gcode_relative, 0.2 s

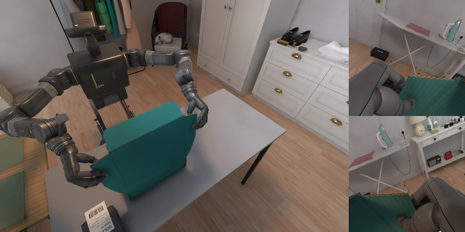R 735 -194 280, 44 69 -57, 84 -54 0, 2, tips 15 33 125, 20 48 125, 4 52 124, -12 57 121, -27 49 109. L 735 168 280, 44 -69 -57, -84 -54 0, 1, tips 15 -38 124, 21 -51 125, 5 -55 126, -13 -63 121, -28 -49 109. Base. Camera 1069 -138 782, -59 38 -71, 56 83 -1

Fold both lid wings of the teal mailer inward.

T1 G91 G1 X-2.0 Y0.3 Z-0.1 A0.1 B0.1 C-2.4 S0.0
T2 G91 G1 X-2.0 Y-0.4 Z0.0 A-0.4 B0.2 C2.7 S0.0
